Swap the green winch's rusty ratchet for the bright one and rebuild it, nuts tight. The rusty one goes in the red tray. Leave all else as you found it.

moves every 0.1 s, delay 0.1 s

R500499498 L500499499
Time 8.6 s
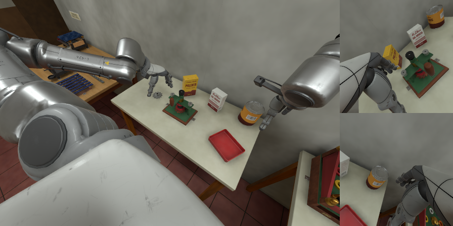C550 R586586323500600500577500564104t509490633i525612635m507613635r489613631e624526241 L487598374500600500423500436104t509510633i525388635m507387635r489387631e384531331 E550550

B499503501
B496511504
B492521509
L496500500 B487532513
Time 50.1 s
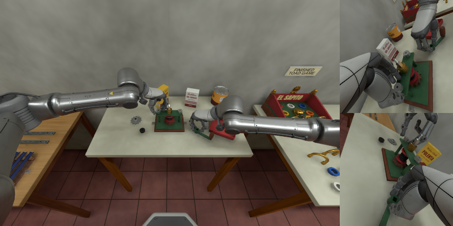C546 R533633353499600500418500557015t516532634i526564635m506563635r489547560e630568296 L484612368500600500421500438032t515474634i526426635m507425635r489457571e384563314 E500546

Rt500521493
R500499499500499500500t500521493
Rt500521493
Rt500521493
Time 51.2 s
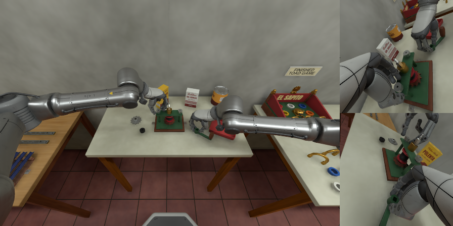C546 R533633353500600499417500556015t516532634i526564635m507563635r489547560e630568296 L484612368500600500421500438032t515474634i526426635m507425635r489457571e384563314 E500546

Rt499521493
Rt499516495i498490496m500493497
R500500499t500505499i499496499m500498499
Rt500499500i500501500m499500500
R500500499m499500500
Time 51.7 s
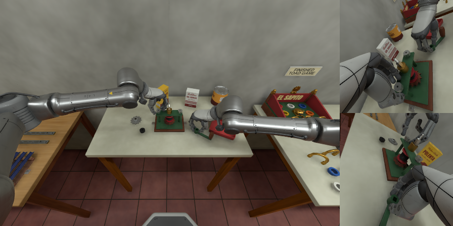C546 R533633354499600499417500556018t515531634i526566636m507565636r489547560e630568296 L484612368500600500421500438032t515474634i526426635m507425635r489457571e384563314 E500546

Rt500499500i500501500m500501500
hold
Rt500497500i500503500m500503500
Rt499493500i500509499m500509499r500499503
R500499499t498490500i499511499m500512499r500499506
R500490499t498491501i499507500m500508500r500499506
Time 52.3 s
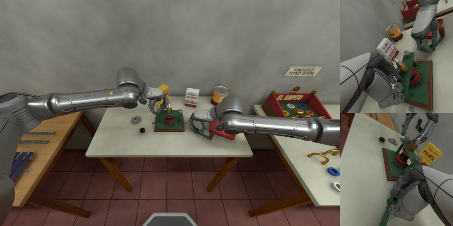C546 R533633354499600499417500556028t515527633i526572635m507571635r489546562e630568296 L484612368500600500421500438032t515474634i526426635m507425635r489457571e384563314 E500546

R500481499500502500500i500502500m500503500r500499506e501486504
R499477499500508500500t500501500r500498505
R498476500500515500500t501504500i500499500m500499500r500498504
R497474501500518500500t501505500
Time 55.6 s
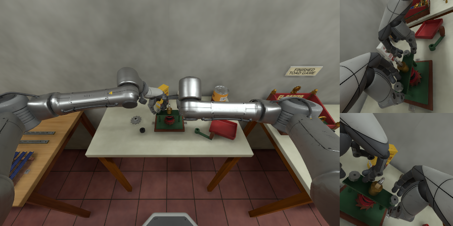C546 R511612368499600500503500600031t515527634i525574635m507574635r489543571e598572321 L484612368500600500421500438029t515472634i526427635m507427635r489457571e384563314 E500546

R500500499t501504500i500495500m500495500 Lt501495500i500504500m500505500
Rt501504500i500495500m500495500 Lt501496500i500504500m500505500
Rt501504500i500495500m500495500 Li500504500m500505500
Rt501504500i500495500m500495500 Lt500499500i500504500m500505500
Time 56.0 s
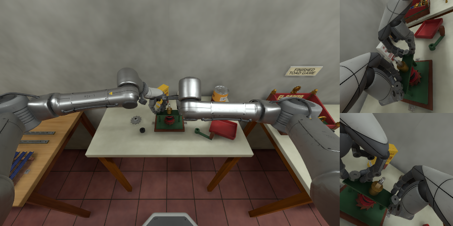C546 R511612368499600500503500600020t515531634i525568635m507567635r489543571e597572321 L484612368500600500421500438018t516467634i526432635m507433635r489457571e384563314 E500546

R500499499t500499500i500495500m500495500 Lt500501500i500504500m500501500
Ri500495500m500495500 Lt500499500i499500500
Ri500497500m500500499 Lt501485496i499505498m500506497r500500498
Rt502515496i499495498m500494497r500500499 Lt503473491i498511496m499512495r500500497
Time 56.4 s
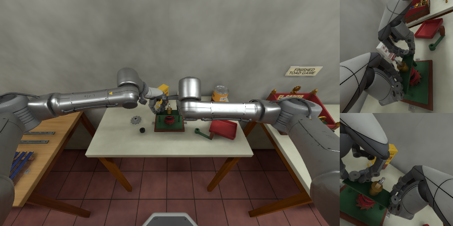C546 R511612368499600500503500600018t515530634i526564636m507564636r489543571e597572321 L484612368500600500421500438016t516466634i525434635m507434635r489457571e384563314 E500546

R500499498500498500500t503528491i498489495m499488494r500500497 L500499499501498500500t503475491m499512495r500500497
R500499498500490500500t503531489i497486494m499485493 L500499499501489500500t502476491i498512496m499512495r500500497
R500499499500481500500t502524492i498489495m499488494r500500497 L501499499500480500500t502477491r500500497
R500499499500476500500t502523492r500500497 L501499499500476500500t502477491r500500497
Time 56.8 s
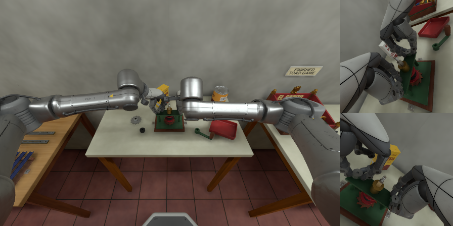C546 R511612368500600500488500599013t516534634i525564635m506563635r489543568e601571319 L484612368500600500432500427013t516464634i525434635m506436635r489457567e385566314 E500546

R500499499500475501500t502524492i498488496r500500497 L500499499500475500500t502475491i498513496m500512495r500500497
R500498499500476501500t502524492i498487496r500500497 L500499499500475500500t503472489i498514495m500513494r500499497
R500498499500478500500t502524491i498487495r500501497e514488495 L500499500501477500500t503469487i497516494m500515493r500499497
R500499500500486500500t502525491i498486495m500488495r500501497 L500499499501486500500t503467485i497517493m499516492
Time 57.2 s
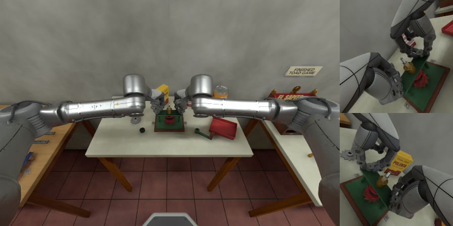C546 R511612368500600500454500589013t516534634i526564635m506562635r489544564e607566317 L484612368501600500462500407013t516464634i526435635m507436635r489456563e389572315 E500546

R500499499500495501500t502526490i497486494m500488494r500501497 L500499499500495500500t503467485r500499498
Rt502526490r500501498 Lt502470487i498515494m500513493
Rt502528489i497485494m500487494 Lt501476491i498512496m501511495r500499498
R500499499500498500500t502529488i497484494m500487493r500502499 L500498500500499501500t502471488i497514495m501513494r500498499
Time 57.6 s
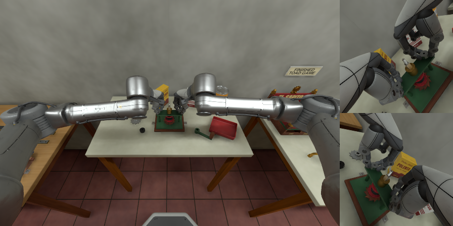C546 R511612368499600500450500586013t516534634i526564635m506562635r489545561e609566316 L484612368501600500467500406012t516464634i526435635m506436635r489455561e390573315 E500546

R500499499500489500500t502530488m500486493 L500499499500490500500t501477491i498511496m500510495
R500499499500480500500t502530488 L500499499500480500500t501475491i498512496m500511495e516506507
R500499499500476500500t502531487i497483493 L500499499500475500500t502472489i497514495m499513494
R500499499500477500500t502532486i497482492m500485492 L501499499500476500500t502469487i497516494m499515493
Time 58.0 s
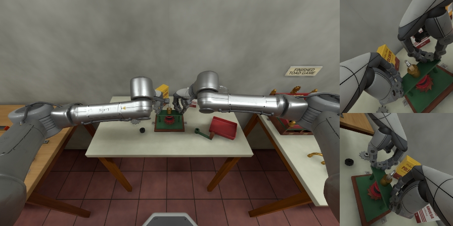C546 R511612368500600499430500571012t516535634i526564635m506562635r489547560e611562315 L484612368501600500490500400013t516464634i526435635m507436635r489453560e396575317 E500546

R500499499500485500500t502532486 L500499499500485500500t503467485i497516493
Rt502532486i496483493 Lt503467485m499515492
Rt502532486 L500499499501499501500t503467485
Rt502532486 Lt501474490i497512496m499512495
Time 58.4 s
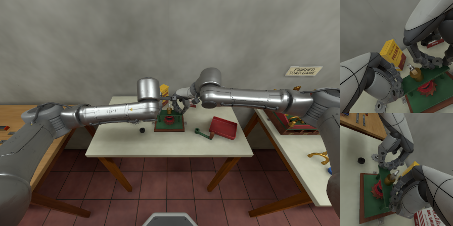C546 R511612368500600499421500561012t516535634i526564635m507562635r489547560e612559315 L484612368500600500504500400012t516464634i527436635m507436635r489453560e399577319 E500546

Rt502532486 L500498500500500500500t501477491i497510496m499511495
Rt501532486 Lt502474490i497512496m499512495
Rt501532486 Lt502470487i497514494m499514493
R500499499500499500500t501525491i498486495m499489495 L500499499500499500500t502476491i497511496m499511495
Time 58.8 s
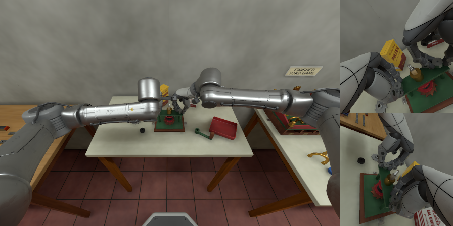C546 R511612368500600499421500562012t516535634i525564635m507562635r489547560e612559315 L484612368500600500504500400012t516464634i526435635m507436635r489453560e399577319 E500546

R500499499500497500500t500509498i499495499m500496499 L500499499500497500500t500492498i499504499m500504499
R500499499500495500500t500499500i500501500m500501500 L500499499500495500500t500501500i500499500m501500500
L500499499500496500500m501499500
Ri500501499 L500499499t500501500i500499500
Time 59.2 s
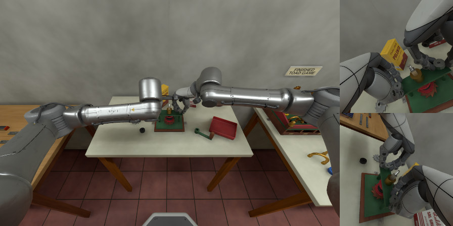C546 R511612368500600499418500558016t516532634i526566636m507564635r489547560e612558315 L484612368500600500509500400016t516466634i526434635m507435635r489453560e401577319 E500546

Rt500500499m500501500 Li500499500m500499500
Rt500498500i499503500m500503500 Lt500502500i500497500m500497500
Rt499494500i499507501m500509500r500499503 Lt499506500i500493500m500492500r500501503
R501499498t499491500i500510500m500513499r500499506 L500499498500501500500t499509499i499490500m500487499r500501505
R507498492501504500500t499493500m500510500r500499506 L499499489500508500500t499508500m500491500r500501506
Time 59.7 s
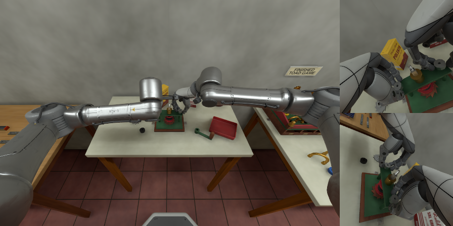C546 R511612368500600499418500558026t515529634i525571636m507570635r489546562e612558315 L484612368500600500509500400025t515470634i526429635m507429635r489454562e401577319 E500546

R511498486501508500500r500499506 L496499482501515500500r500501506e480494492
R504498481500507500500i500502500r500498505 L487499486501518500500r500501505e470491487
R498499477 L478499490500519500500m500501500r500502504
R509500472500500499500i500496500m501492499r500499502 L475499480499519500500t500499500i498509500
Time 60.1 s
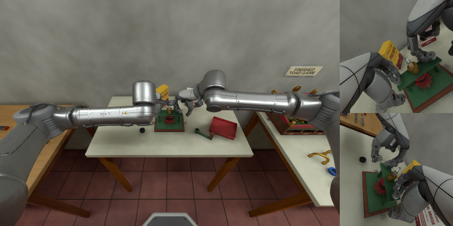C546 R514612363499600500424499564044t514523634i526579635m506587637r489544570e616560312 L481612363500600501487501401043t514477634i527413636m507421636r489455569e389574313 E500546

R526500472i500499500m501485497 L482499466499518500500i498514499
R538501494t500501500m499477496e525487480 L506499463499519500500i499518499r500500501
R539501522m497482496 L527499477500519501500i500504499
R515501541m500499500 L535501503499519501500i500498500
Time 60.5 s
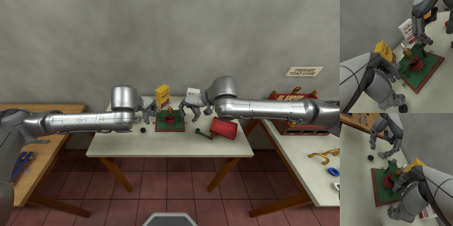C546 R524612359500600501423499564036t514524634i526577635m507574634r489543571e626557306 L478612352500600501461501408036t514476634i525426635m507422635r489457571e383573310 E500546

R488501542m500504501 L529501523499518500500i501496500
R469499515m500506502 L502499532499518499500
R464497483 L475498532500519499500
R472496470 L468497526501518499500
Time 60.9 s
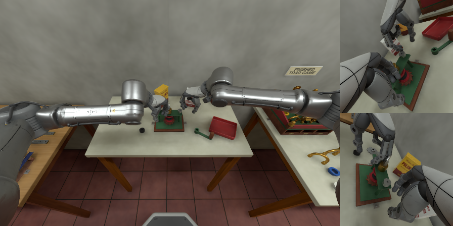C546 R519612368500600499423500564037t514524634i525577635m507577635r489543571e617558311 L485612360499600499437499423037t514476634i526424635m508421636r489456571e383567311 E500546

R481498467i502498500 L469498519501514500500m498506499e480478490
R504500468i501488499 L467498497500508500500m498507498
R525501470i501494499m501486497 L467499477500502500500i497511499m499502499
R538501493i501499500m500478496 L489500461i498523499
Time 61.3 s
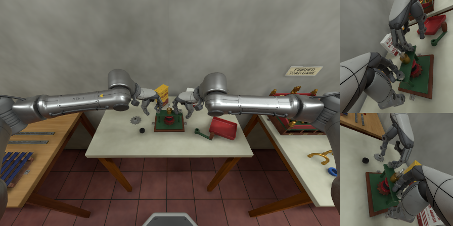C546 R516612357499600501423499564046t514524634i525577635m509596638r489543571e621560307 L472612364500600501424500435047t514476634i525403636m507423635r489456571e373561304 E500546

R538500521m497476495 L518499459m500499501
R516501540m499493498 L539500483i500502500
R489501543m499502501e475497524 L542501508i501497500
R471500515m500506502e475502522 L517500526
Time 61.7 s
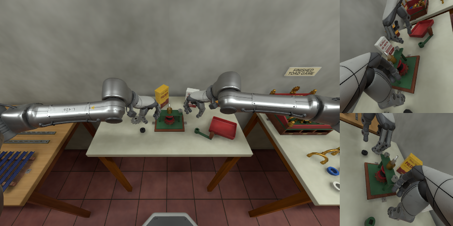C546 R525612368499600500423500564034t514524634i526577635m507572633r489543571e620556310 L481612355500600501424500435036t514476634i525425635m506422636r489456571e379566310 E500546

R465498483m500505502 L489498533
R472496469 L477496526
R480497467i502498499 L472498518m498506498
R504499468i501489498 L468499496m499506498
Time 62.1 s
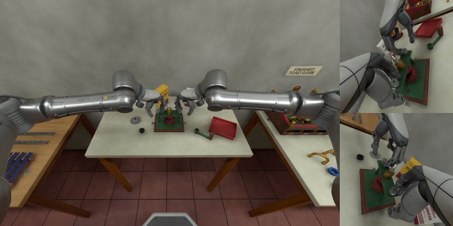C546 R514612363500600501424500565044t514524634i526584636m505585637r489543571e615559312 L479612365500600500423500436042t514476634i528416636m507420636r489456571e378562309 E500546

R524500470i500495499m502487497 L467500476i497511499m500502499
R537501493i500499500m500476496 L489500461i498522499m501500500
R539501520m496472495 L518499459i500515499m500499500
R516501540i500501501m499493499 L539500482i500502500e523511519
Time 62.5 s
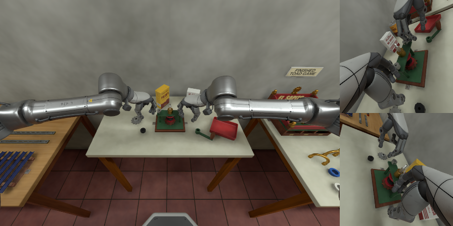C546 R525612359500600501423499564036t514524634i526576635m508576634r489543571e626557305 L472612357501600501424501435036t514476634i525424635m507423635r489456571e373564305 E500546

R489501543m500502501 L542501506i501497501e533508528
R471500515m500506502 L517500526e521498519
R465498482m500505501 L488499533
R472496469 L477496526
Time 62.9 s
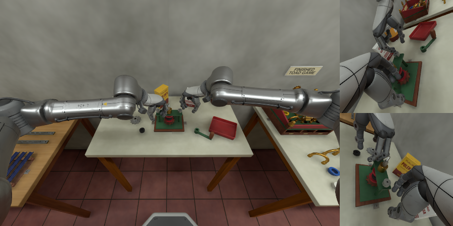C546 R519612368500600499423500564036t514524634i525577636m507576635r489543571e617558311 L483612360500600499424499436038t514476634i526423636m508421635r489456571e380563311 E500546

R480498467i502498499 L472497517m498506500
R503499467i501488498e512500490 L468498496m500506499
R524500469i500494499m501487498e526493479 L467499476i497511498m500502500
R538500493i500499500m499478497 L489500460i498522498
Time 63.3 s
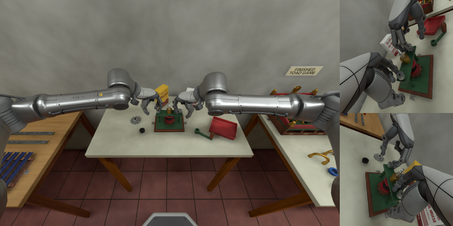C546 R516611357499600501423499564046t514524634i525577635m510596637r489543571e621558307 L473612364500600501424501435046t514476634i525404636m507423635r489456571e373560304 E500546

R538500521i500501500m496477496 L518499458i500515498m500499500
R515501540m499493498 L538500482i500502500
R489502543i500501500m500502500 L542501507i500497501
R471500515m500506501 L517500526
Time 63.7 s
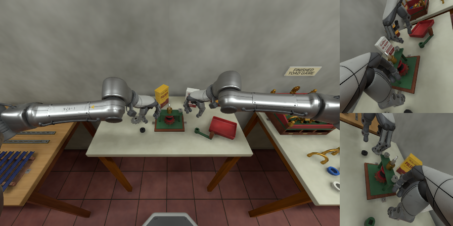C546 R525612368500600500423500564034t514524634i525577635m507572633r489543571e620555310 L481611355500600501424500435036t514476634i525426635m507422635r489456571e379565311 E500546

R465498482 L488499533
R472496469m500502501 L477496526
R480498467i502497500m500501501 L472497516m498506499
R504499468i501489499 L467499495m499506499
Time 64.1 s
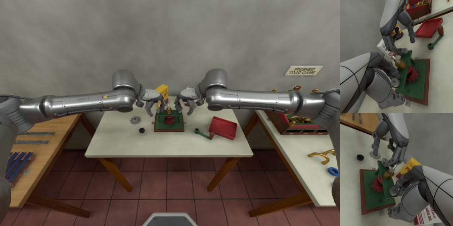C546 R514611363500600501424500565044t514524634i525584636m505585636r489543571e615559312 L479611365500600500423500436042t514476634i527415636m507420636r489456571e378562309 E500546

R525500470m501487498 L467500476i498512499m500502500
R538501493i501499500m499478496e527487478 L490500461i500521498
R538501521i500501500m497480496 L518498460i501509499m500499500
R515501540m500497499 L538500482i501500500e522511518
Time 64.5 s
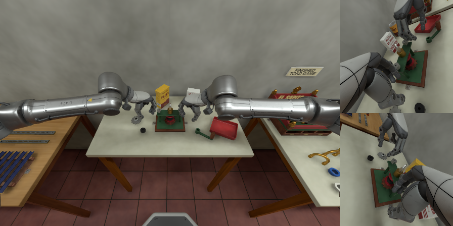C546 R525611359500600501423499564036t514524634i526576635m507576634r489543571e626555306 L472611357501600501424501435036t514476634i525425635m507423635r489456571e373563305 E500546

R489501542m500503501 L542502506i500497501e534509528
R470499515 L517501526e521498519
R464498485 L491499533e504491506
R469496484 L492495526e503495504
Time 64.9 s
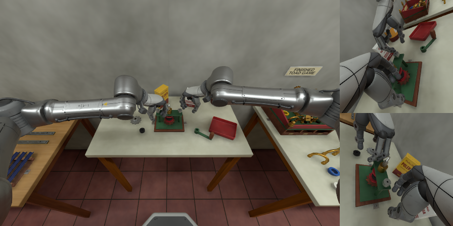C546 R519612368500600499423500564037t514524634i525578635m507577635r489543571e616556312 L483612360500600499424499435037t514476634i525423636m508421635r489456571e381563311 E500546

R477498498 L502496519m498505499e510499508
R488499505i500496500 L507498509m499504499
Ri500499500 Lm500501500
hold
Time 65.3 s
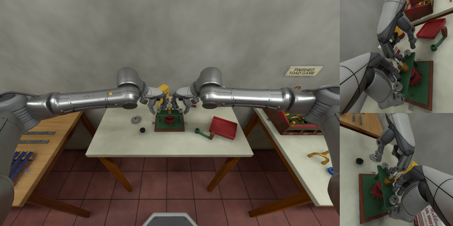C546 R511611368500600500423500564037t514524634i525577635m507577635r489543571e612557316 L484611367500600500424500435037t514476634i525423636m506423635r489456571e384563314 E500546

hold
L499499499
hold
R504500497 L496500497
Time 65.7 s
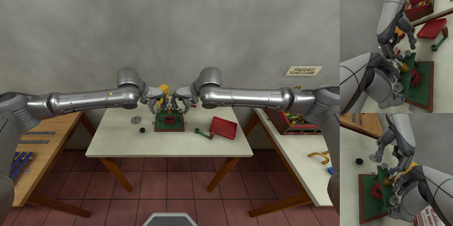C546 R511611368500600500423500564037t514524634i525577635m507577635r489543571e612558316 L484611368500600500424500435037t514476634i525423636m507423635r489456571e384563314 E500546

R510500491 L490500491
R508499484 L484500493
R499499480 L481499503
R502501476 L476500501
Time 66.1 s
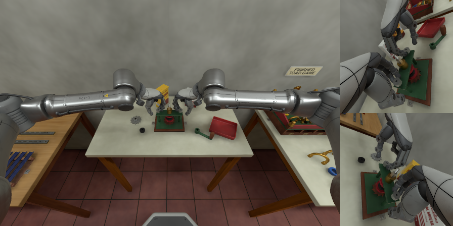C546 R514611364500600501423499564041t514524634i526579635m506584636r489543571e615558313 L479611366500600500424501435041t514476634i527416636m507421636r489456571e379562310 E500546

R518501471m500490498 L468500486i498510499
R534500484m499487498 L478500469i498516498
R540500510m498487498 L506500457i500518498
R526500531499504500500m499496499 L530500471i500502500
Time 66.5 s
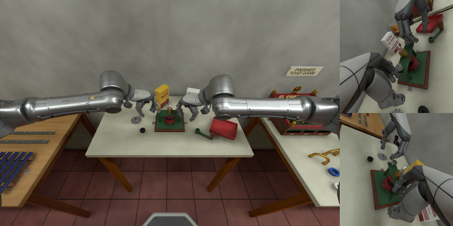C546 R522611357500600501423499564036t514524634i525577635m507576635r489543571e625556306 L471611359501600501424501435036t514476634i525424635m507423635r489456571e372562304 E500546

R502501540499511500500m500502500 L544501495i501497501
R479501526499517500500m500504501e472511523 L532500517
R463499496500519500500 L502499531
R460497476501519499500 L481498531
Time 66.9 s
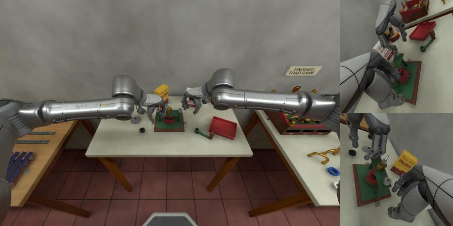C546 R520612369499600499436501576036t514524634i525577635m507577635r489543571e616560311 L484612359500600500424500435037t514476634i526423636m507423635r489456571e381564311 E500546

R467497474501519499500 L474498523
R482498473501518500500 L472499506m499506499
R498499463501515500500 L468499485i498508499
R519500468500511499500m499488497 L479500467i499513498e476495479
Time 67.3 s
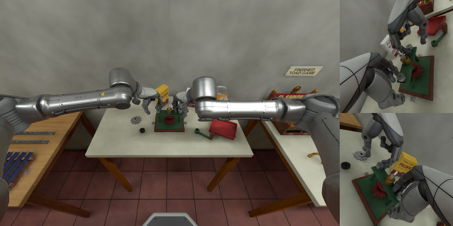C546 R510611358499600500458500591042t514524634i525577635m508587637r489543571e609567315 L474611366500600500424500435041t514476634i525414636m507423635r489456571e375561305 E500546

R539499489m498490497e528494481 L505499458m500499500
R539500516499502500500m499497499e527487483 L530499471i500501500
R523501539m500501501e509489496 L545500494i501498501
R496500537m500503501e488496511 L532501517
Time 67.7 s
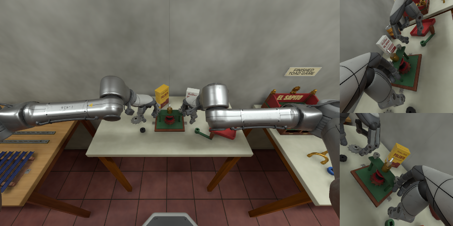C546 R523611359500600500465500594036t514524634i525577635m506575634r489543571e617564311 L478611354500600501424501435036t514476634i525424635m506422635r489456571e378565310 E500546

R470499514e472504520 L502500532
R462497500e469508520 L488497532
R474497505e478504514 L497497522m500503499
R489498508501500500500 L506497512m500505499
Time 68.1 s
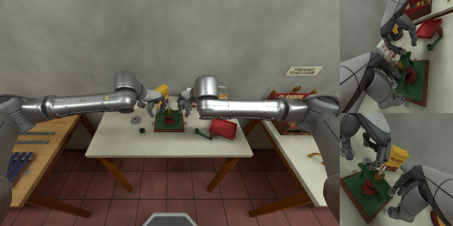C546 R513612366500600499465501594038t514524634i525579635m506578635r489543571e607565317 L482612366500600500424500435038t514476634i526423636m507420636r489456571e383563313 E500546

R498498506 L506498505m500501500
hold
hold
hold
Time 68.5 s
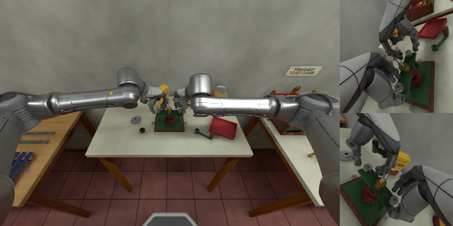C546 R511611368500600500465500594037t514524634i525577635m506578635r489543571e606565318 L484611368500600500424500435037t514476634i526423636m507423635r489456571e384563314 E500546

hold
R501500499t500501500i500499500m500499500 L501500498t500498500i500503500m500502500
R501501498t501504500i500496500m500496500 Lt501495500i500506500m500505500
R500501498i500496500 L500500498i500506500m500505500
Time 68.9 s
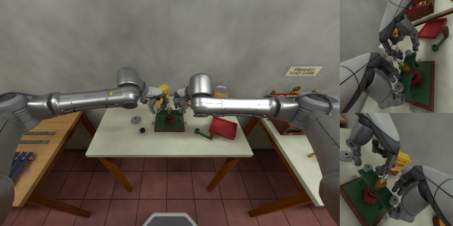C546 R511611368500600500465500594036t514525634i525577635m506577635r489543571e606565318 L484611368500600500424500435035t514475634i526424636m507423635r489456571e384563314 E500546

R500500499t501504500i500496500m500496500 Lt501495500i500507500m500505500
Rt500503500i500496500m500496500 Lt501496500i500507500m500505500
Rt500503500i500496500m500496500 Lt501496500i500507500m500505500
Rt500503500i500496500m500496500 Lt501496500i500507500m500505500
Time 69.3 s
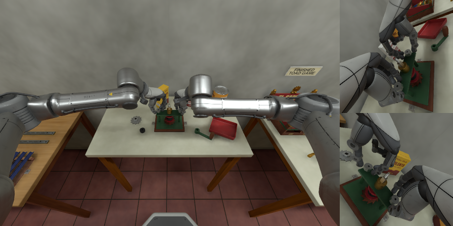C546 R511612368500600500465500594026t515529634i525571635m506572635r489543571e606566318 L484611368500600500424500435021t515469634i526433636m507430636r489456571e384563314 E500546

Rt500503500i500496500m500496500 Lt501496500i500507499m500505500
Rt500503500i500496500m500496500 Lt500501500i499502499m500505500
Rt500503500i500495500m500496500 Lt500499500i499503499m500501500
Rt500501500i500495500m500496500 Lt501491498i498507498m500503498r500500499
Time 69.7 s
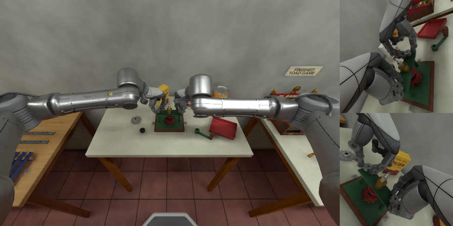C546 R511612368500600500465500594018t516532634i525567635m506567635r489543571e606566318 L484611368500600500424500435016t515468635i526436636m507435636r489456571e384563314 E500546

Rt500499500i500501500m500496500 L500500499500498500500t502483495i498511497m500506496r500500497
Rm500496500 L500500499500485500500t501485496i498510497
R500499499500497500500m500498500 L500499499500471500500t501486496r500500497
R500499499500484500500t501508499i499494499m500498499 L500499499500464500500t501485496r500500497
